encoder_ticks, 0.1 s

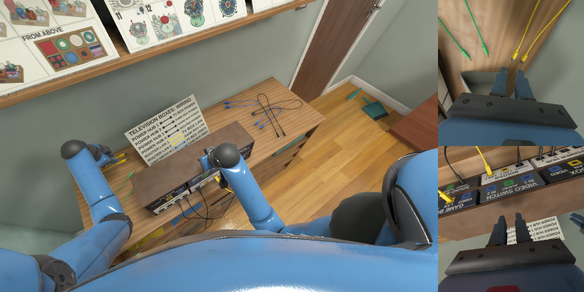R joints -29 -3 132 1 -100 9, 423 -18 237, 41 25 -88, -37 92 9, 21. L joints 28 18 87 12 -89 -85, 567 420 130, 34 -6 -94, 81 52 26, 22. Torso joints 742. Base. Camera 98 -12 873, 52 -9 -85, -17 -99 0
1713,2014,3550,2059,908,2156,21,2365,2255,3036,2187,1039,1076,22,742,0,0,2048

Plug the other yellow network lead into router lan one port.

1647,2040,3513,2074,959,2182,21,2346,2293,2911,2192,1127,1023,22,742,0,0,2048
